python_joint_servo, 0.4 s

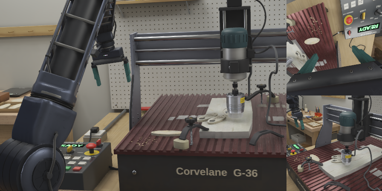R joints -61 31 45 93 -33 63 -154, 128 674 215, 12 12 -99, -99 1 -11, 110. Camera 649 -1023 527, -23 95 -21, 97 22 -6
arm.servo_j([-1.070, 0.535, 0.778, 1.618, -0.572, 1.094, -2.690])
arm.gripper.move(0.110)

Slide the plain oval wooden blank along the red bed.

arm.servo_j([-1.100, 0.527, 0.731, 1.622, -0.572, 1.087, -2.539])
arm.gripper.move(0.076)
